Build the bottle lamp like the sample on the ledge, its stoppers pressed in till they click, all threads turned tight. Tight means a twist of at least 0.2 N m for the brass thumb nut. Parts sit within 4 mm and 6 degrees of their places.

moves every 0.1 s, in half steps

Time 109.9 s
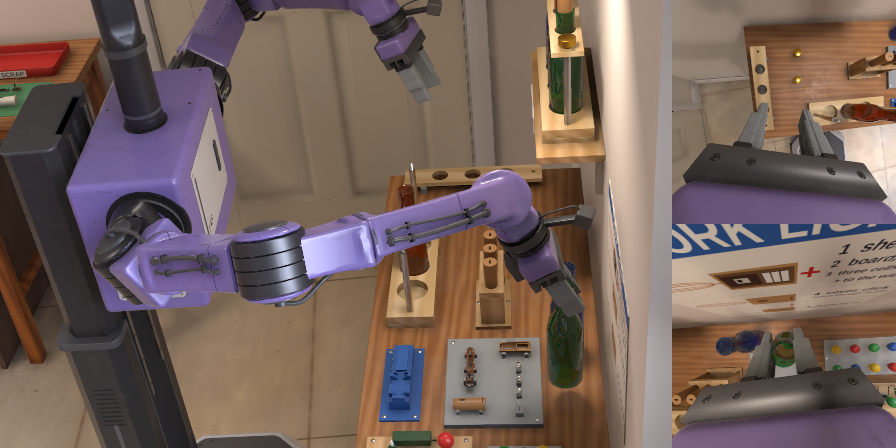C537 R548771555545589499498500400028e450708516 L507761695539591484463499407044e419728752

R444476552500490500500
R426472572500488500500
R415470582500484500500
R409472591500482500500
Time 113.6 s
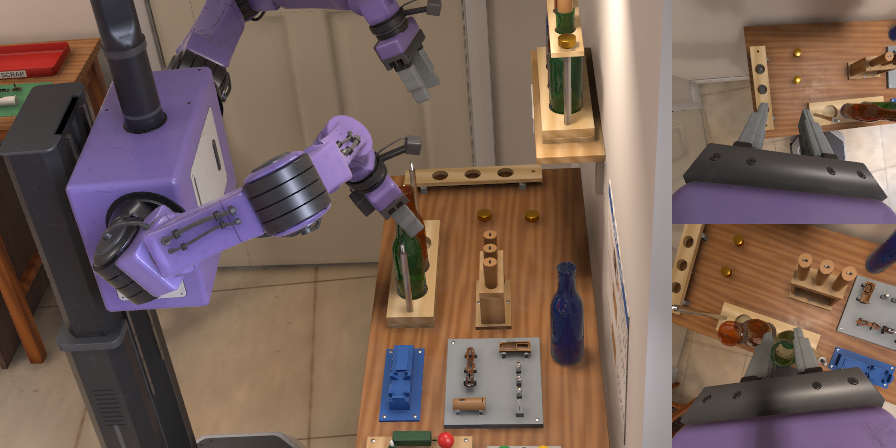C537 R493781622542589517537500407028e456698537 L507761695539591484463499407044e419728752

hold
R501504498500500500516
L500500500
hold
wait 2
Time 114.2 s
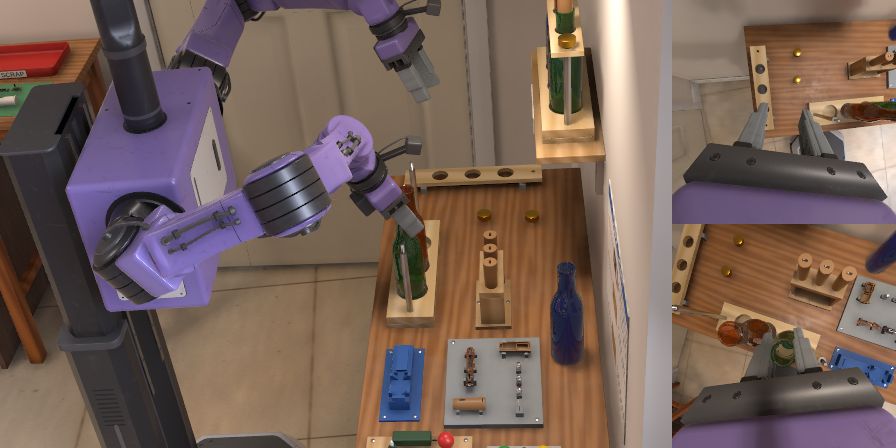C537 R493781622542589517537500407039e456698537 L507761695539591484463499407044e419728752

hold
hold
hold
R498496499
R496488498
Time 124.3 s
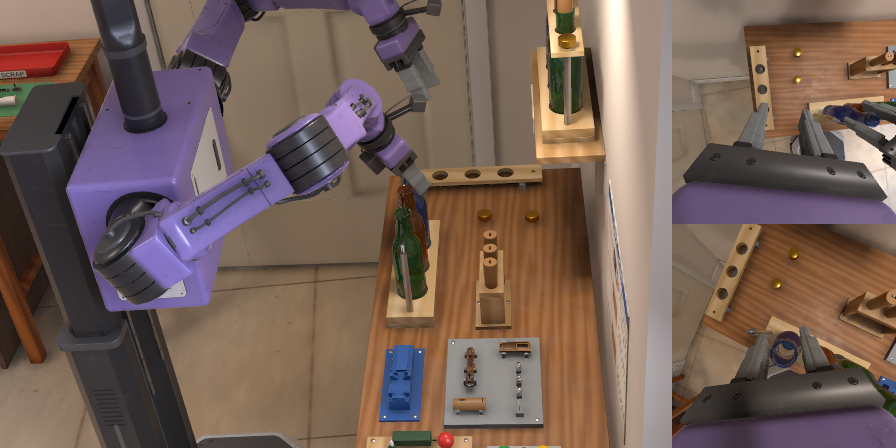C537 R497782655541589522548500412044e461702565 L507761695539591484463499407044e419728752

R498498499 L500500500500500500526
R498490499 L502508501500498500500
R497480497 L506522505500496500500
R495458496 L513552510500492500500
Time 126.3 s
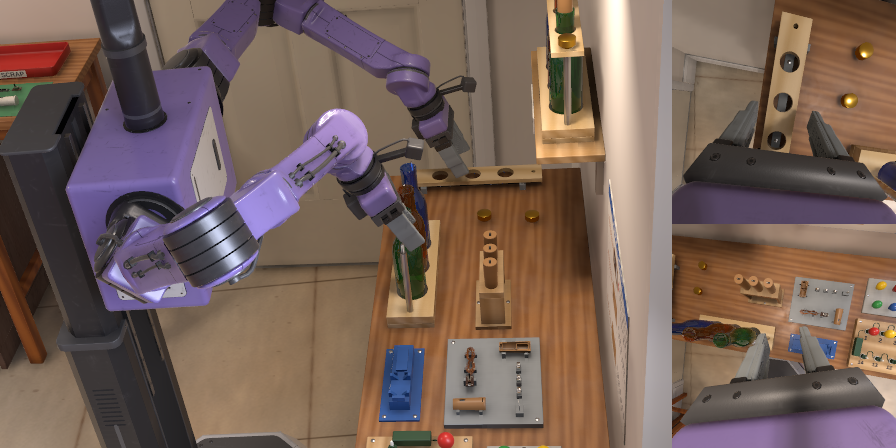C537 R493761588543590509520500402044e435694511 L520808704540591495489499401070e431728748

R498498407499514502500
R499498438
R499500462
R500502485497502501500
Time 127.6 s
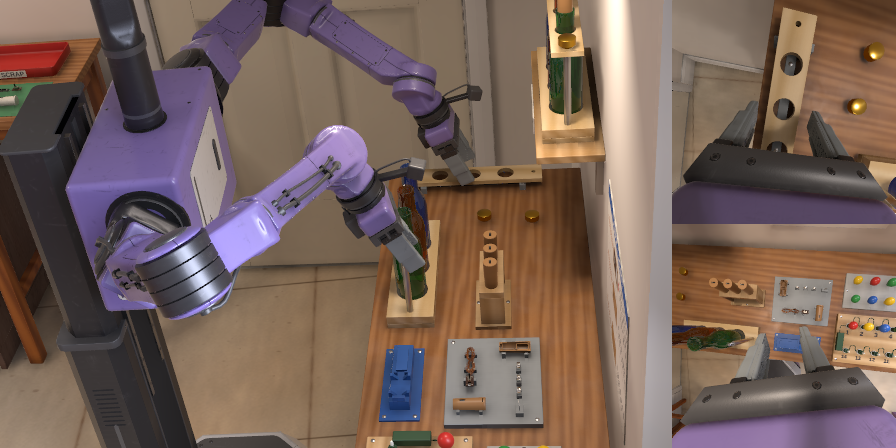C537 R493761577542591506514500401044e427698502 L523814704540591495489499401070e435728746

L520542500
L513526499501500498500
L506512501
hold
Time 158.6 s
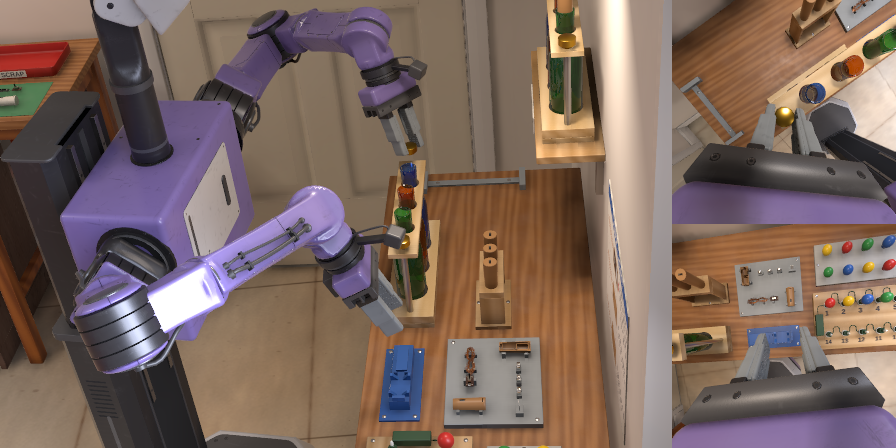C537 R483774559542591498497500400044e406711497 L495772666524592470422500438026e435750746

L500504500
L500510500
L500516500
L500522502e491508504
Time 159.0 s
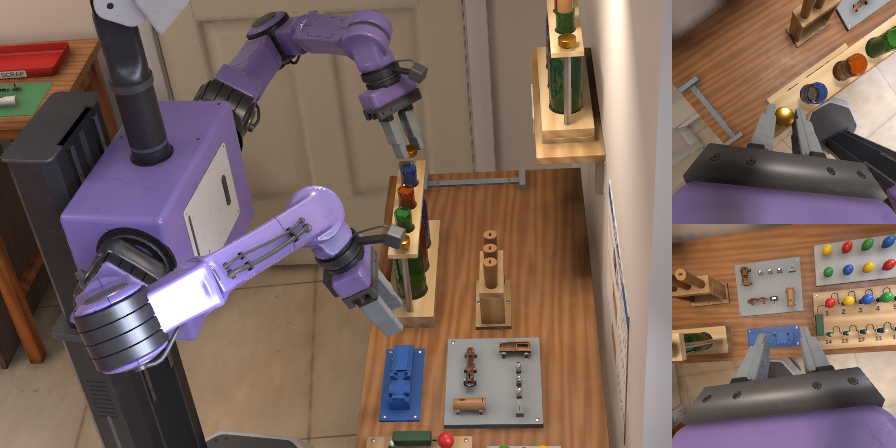C537 R483774559542591499497500400044e406711497 L495774666524592470422500438026e435751746

L500522502e488506505
L500520502
L500518500
L500512498
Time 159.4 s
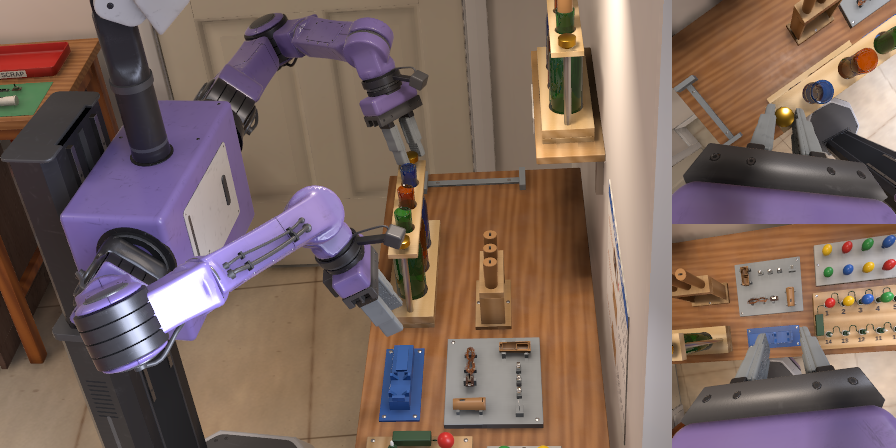C537 R483774558542591499497500400044e406711497 L495777666524592469422500438026e433751746

L500508500
L500504500
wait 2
L500502500500500500510
hold
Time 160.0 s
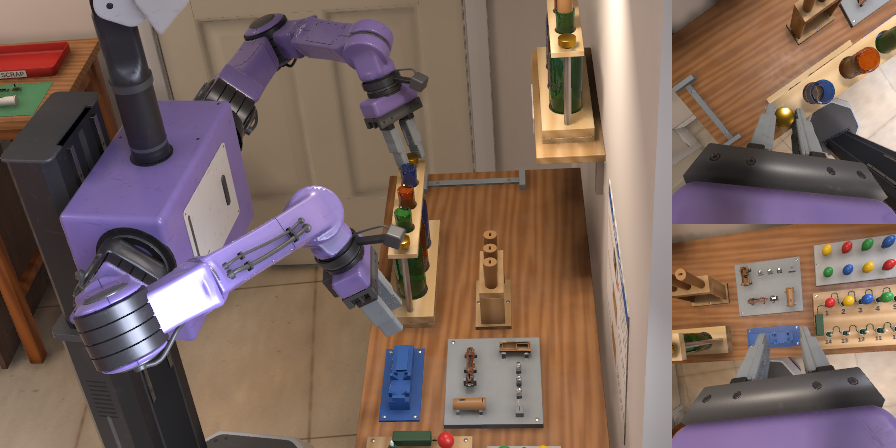C537 R483774558542591499497500400044e406711497 L495778666524592470422500438027e433752746

hold
hold
R500500502
R500500508500500502500 L500494500
R501498519501500504490 L500488500503500503500
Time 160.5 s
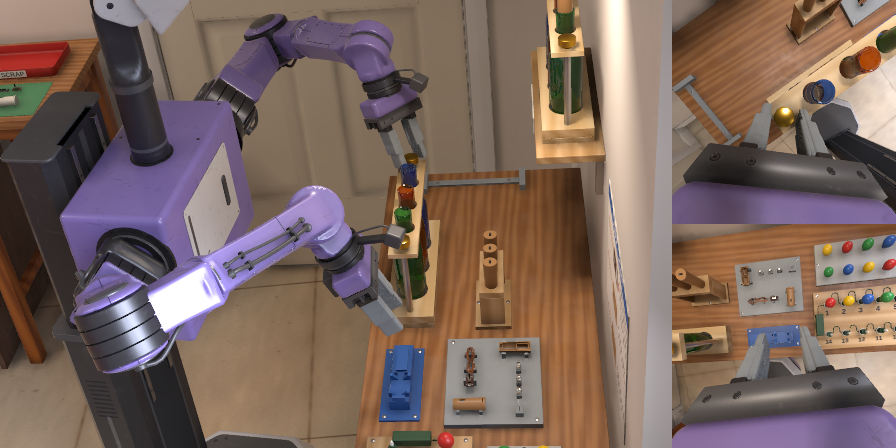C537 R483775559542591498497500400044e406711497 L495778666524592470422500438036e433752746

R506496543501502511500 L500482500510500509497
R508494566502504517500 L500482500519500515500
R510496591502504523500 L500484502528500521500
R512494608501506527500 L500490502532500527500
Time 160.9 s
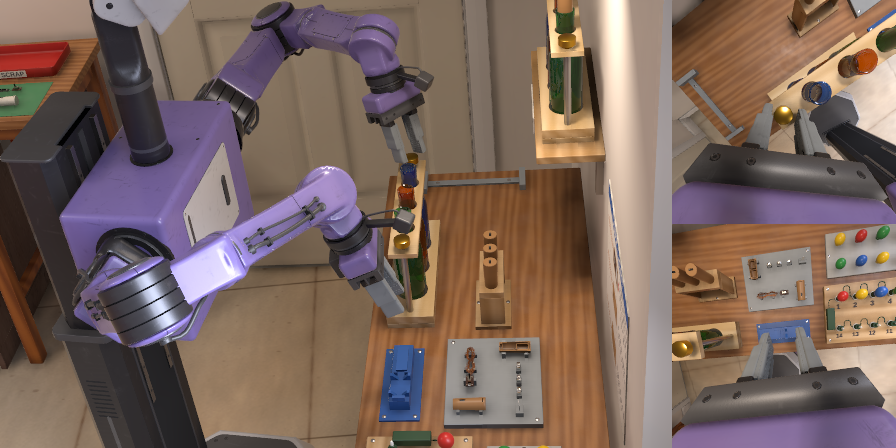C537 R485774569534594498495500400034e415707504 L495775666517596478422500438033e439744744

R512494616503506530500 L500492502534500527500
R513492621503506530500 L500494500531500524500
R511492620505506530500 L500494500524500518500
R511492618505506530500 L498496500514500512500
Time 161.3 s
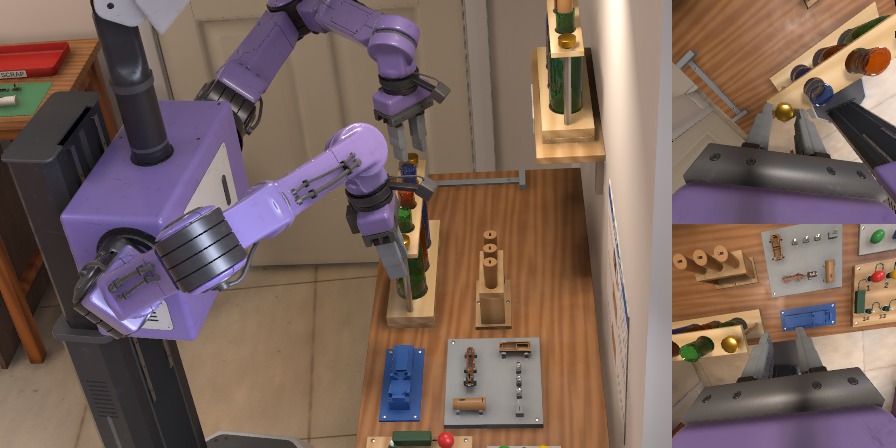C537 R487773589517599498491500400034e431703522 L495774666502600497422500438033e449731738

R510496606503504528500 L498498501507500506500
R508502591502504523500
R506508566502502515500
R502512540502502509500
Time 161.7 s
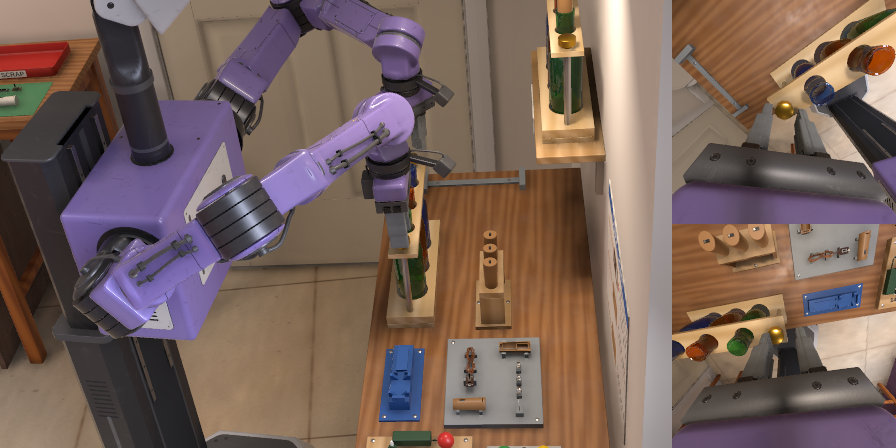C537 R488773605502600499488499401034e441705537 L495774666500600500422500438033e450729736

R502510517 L500500498
hold
hold
hold
R500506500 L500506500
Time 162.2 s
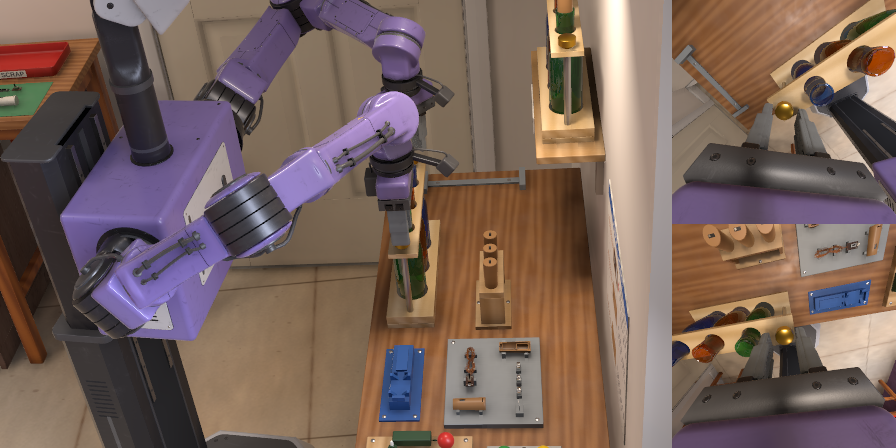C537 R489774608500600500488500401034e442706539 L495774666500600500422500438033e450729736

R500514500 L500512500
R500524502 L500522500
R500528502 L500526500
R500524502 L498522500
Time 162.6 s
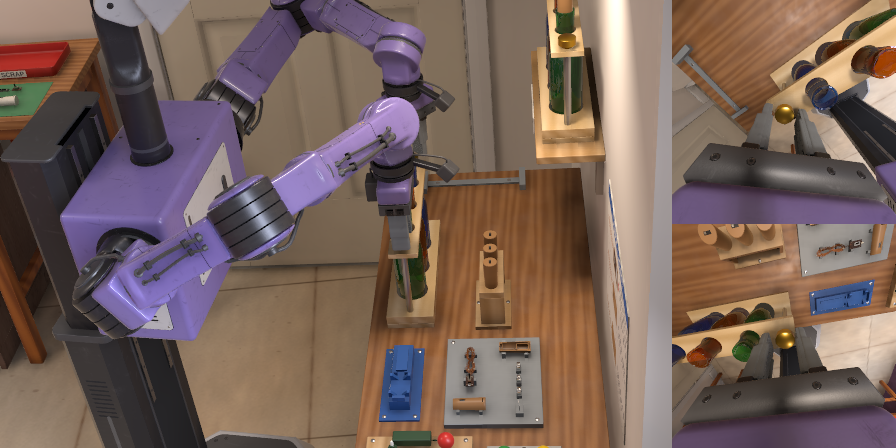C537 R489777608500600500488500401034e443707539 L495777666500600500422500438033e451730737

R498516500500492500500 L498514500500494500500
R498508500500456500500 L500506500500458500500
R498502500500414500500 L500502500500418500500
R500500500500382500500 L500500500500388500500
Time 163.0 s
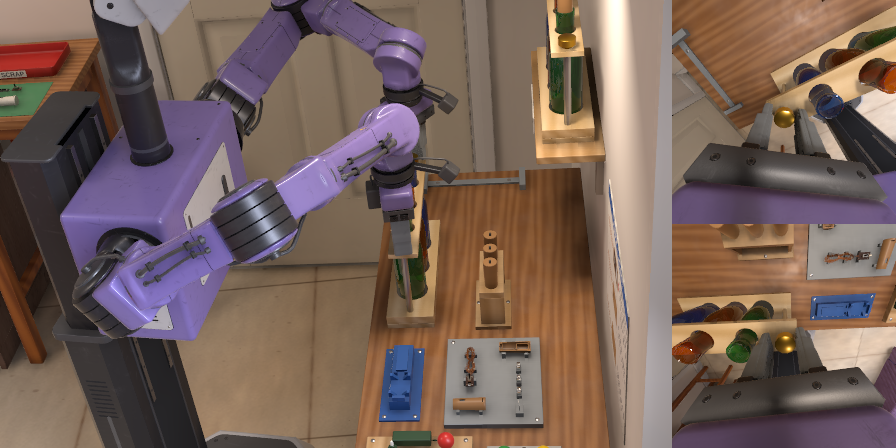C537 R488779608500600500510500400034e444708539 L495779666500600500436500423033e451731737

R500500500500370500500 L500500500500376500500
R500500500500366500500 L500500500500374500500
R500500500500366500500 L500500500500374500500
R500500500500366500500 L500500500502374500500
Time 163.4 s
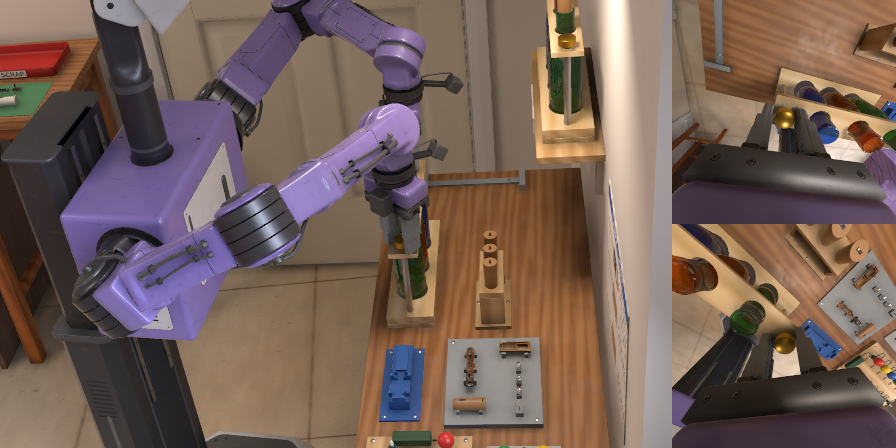C537 R488779608500600500577500437034e444710538 L495779666500600499505499400033e451732737

R500500500500366500500 L500500500502372500500
R500500500500366500500e500500500 L500500498502372500500
R500500500500366500500 L500500498500372500500
R500498500500366500500 L498500500500374500500
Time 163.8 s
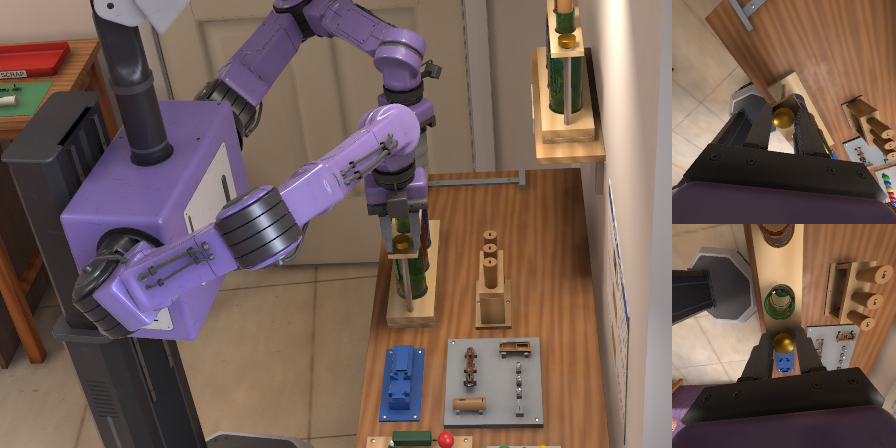C537 R488779608500600500599500511034e445710537 L495779666500600500572500431033e451733737

R500500500500366500500 L500500500500374500500
R500500500500366500500 L500500500500374500500
R498500500500368500500 L500500500500372500500
R498500500500368500500 L500500500500372500500
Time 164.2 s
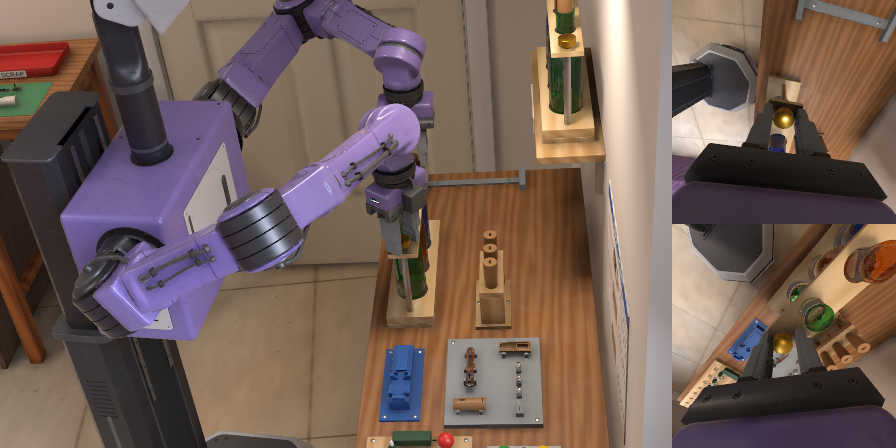C537 R488779608500600500561500579034e445711537 L495779666500600500600500500033e451734737

R498500500500366500500 L498500500500372500500
R500500500498366500500 L498500500500374500500
R500500498498374500500 L500500500500380500500
R500500500500410500500 L500498500500416500500
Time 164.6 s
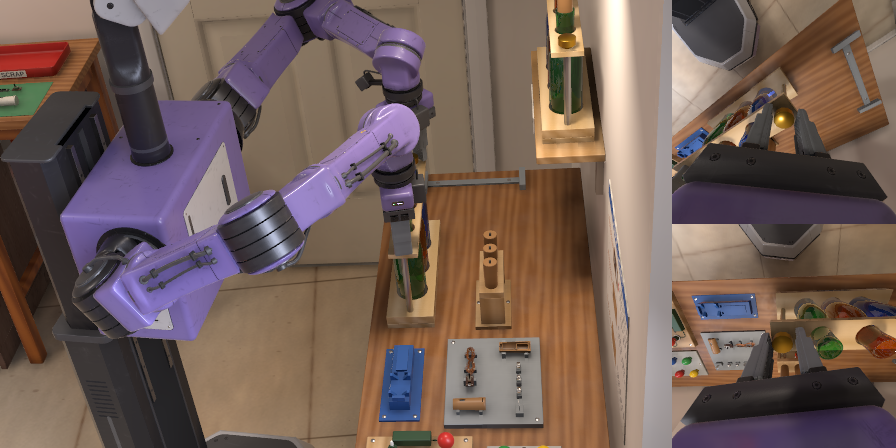C537 R488779608500600500487500599034e445712537 L495779666500600500573500568033e451734737

R500500500 L500500500500454502500
R500500500500484500500
hold
hold
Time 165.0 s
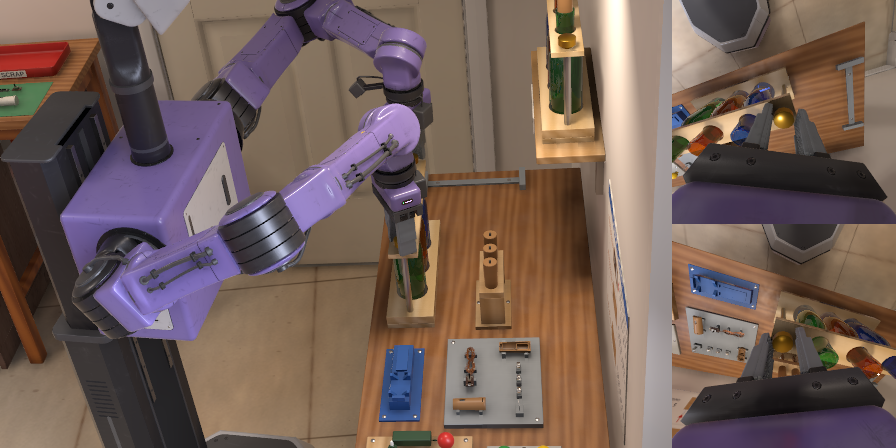C537 R488779608500600500467500594034e445712537 L495779666500600500558501581033e452735737

hold
R500498500500500500466 L500500500500502500467
hold
hold
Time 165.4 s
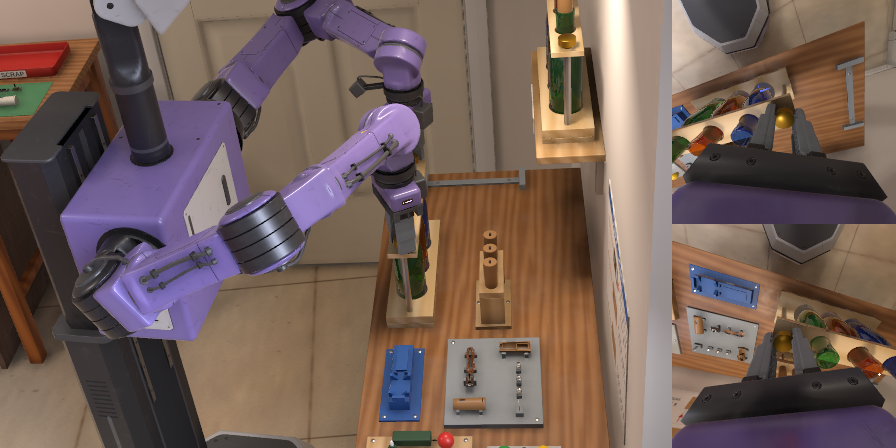C537 R488779608500600500467500594026e445712537 L495779666499600500559501581026e452735737

hold
R500500502500526500500 L500500500500524498500
R500500502500568500500 L500500500500568498500
R500500502502608500500e496492501 L500500500500610500500
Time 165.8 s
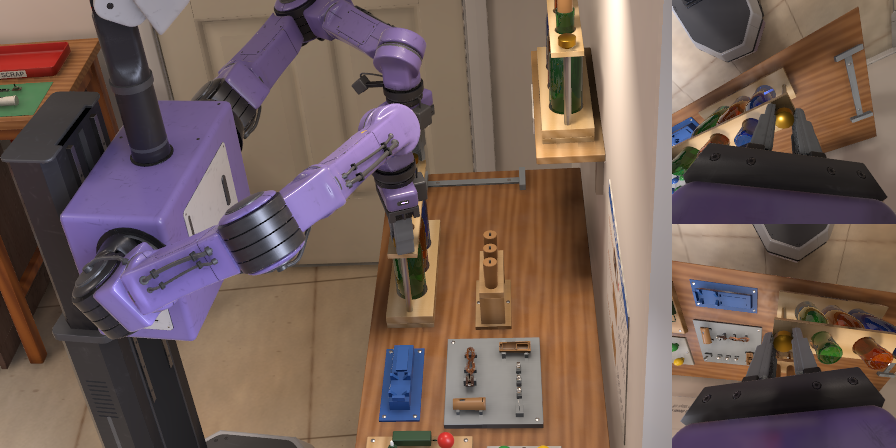C537 R488779608500600500489500599026e445712537 L495779666500600500575500566026e451735737

R500500502502630500500 L500500500500632500500
R500500502500638500500 L500500500500640500500
R500500502500640500500 L500500498500640500500
R499500504500640500500 L500500498500640500500
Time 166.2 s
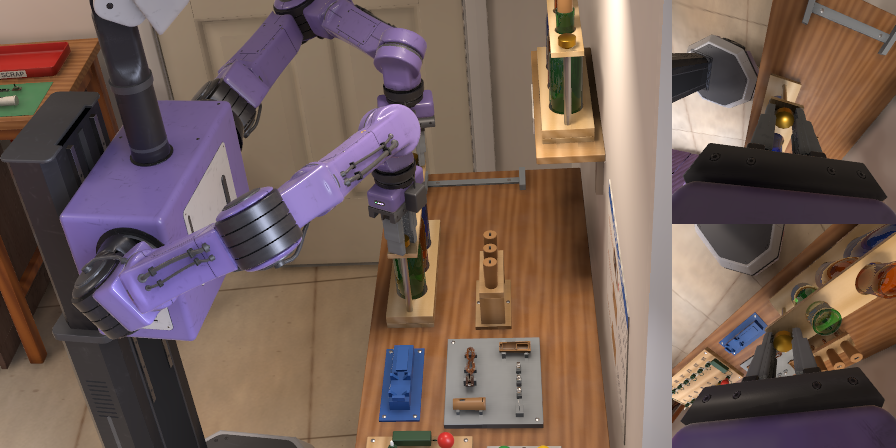C537 R488779607500600500564500577026e445711537 L495779666499600500600501490026e451733737

R499500504500640498500 L500500498498640500500
R501500504500640498500 L500500498498640500500
R501500504502640499500 L500500500498640500500
R501500504502640499500 L500500500498640500500
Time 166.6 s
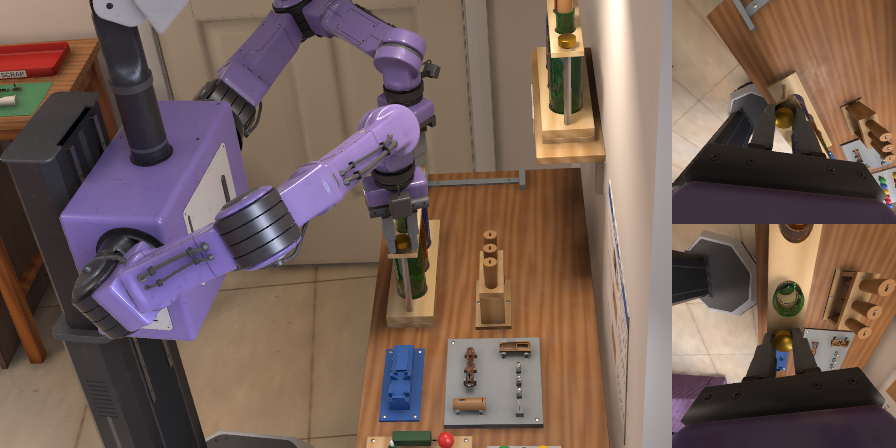C537 R488779607500600499600500505026e445710537 L495779666500600500560500420026e451733737

R501500504502640499500 L499500498498642500500
R501500504502640499500 L499500498498642500500
R503500505500640498500e497492505 L499500498498640500500
R503500505500638498500 L499500498498640500500
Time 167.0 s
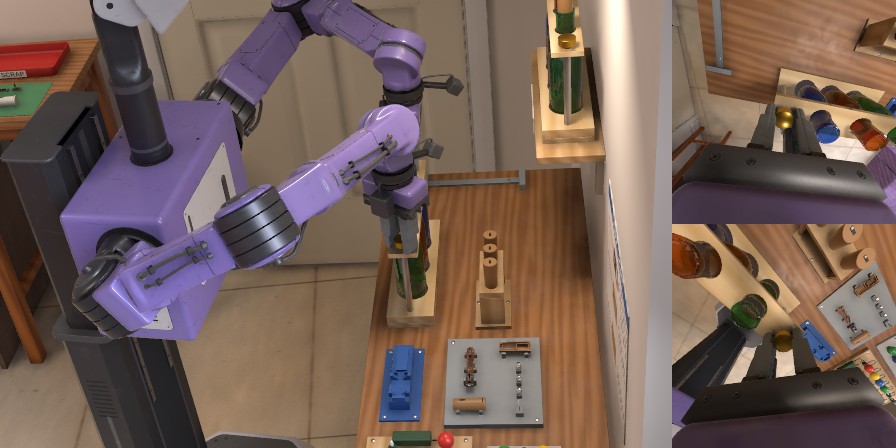C537 R488779607500600500571500430026e444710537 L495779666500600500481500402026e451732737

R503500505500638498500 L499500498498640501500
R503500503500640498500 L499500498500640502500
R501500502500640498500 L499500498500640502500
R501500502500640498500e494490507 L499500498498640501500
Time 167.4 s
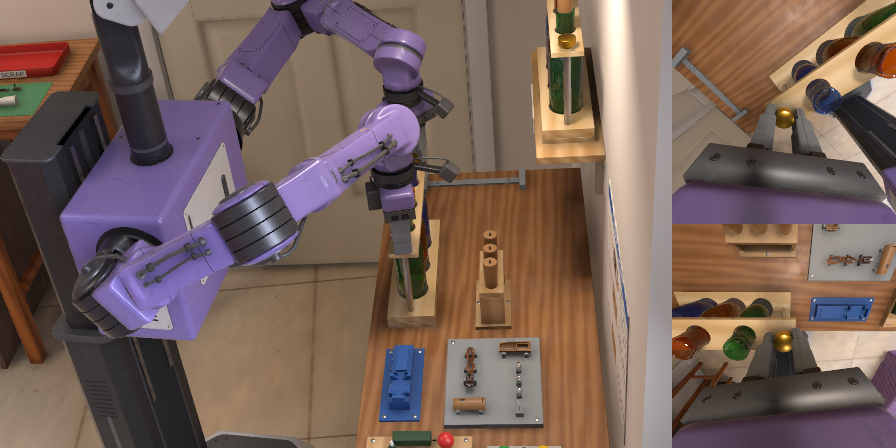C537 R488779608500600500497500400026e444709538 L495779666500600500414500448026e451731737

R501500502500640500500 L498500500498642501500
R502500500500640500500 L498500500498642501500
R502500500500640500500 L498500500500640502500
R502500500500640500500 L498500500500640500500e502504500
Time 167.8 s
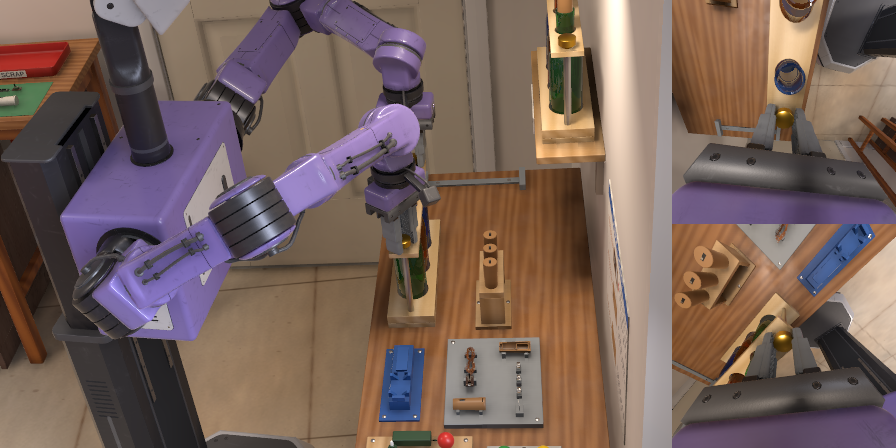C537 R488779608500600500424500435026e443707539 L495779666500600500404500529026e450730737

R500500500500638500500 L498500500500640500500
R500500498500638500500 L498500500500640500500
R500500498500638500500e492486508 L500500498500640500500
R499500498500640500500 L500500498500640500500
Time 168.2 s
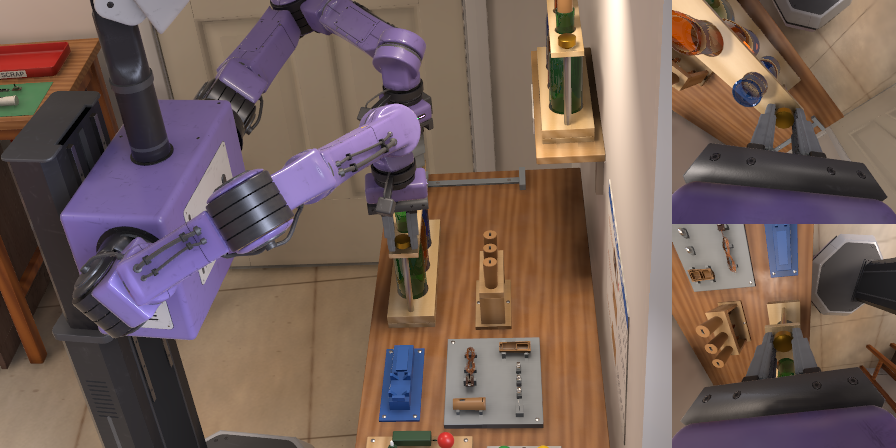C537 R489779608500600500401500512026e442706540 L495779666500600500458500591026e450730737

R499500498500638500500 L500500498500640500500
R499500498500614500500 L500500500500614500500
R498500500500570500500 L500500500500570500500
hold
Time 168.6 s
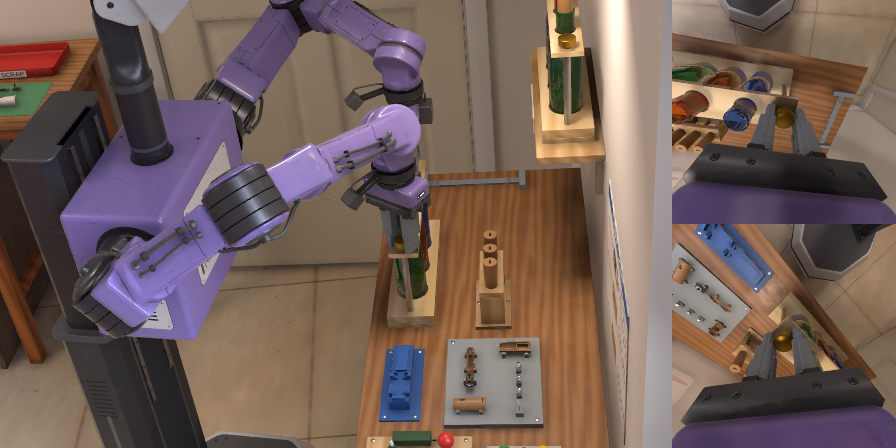C537 R489780608500600500425500566026e441704542 L495779666500600500517500599026e450730737

hold
L500500500500502500500
hold
hold
R498500500500500500510 L500500500500500500510
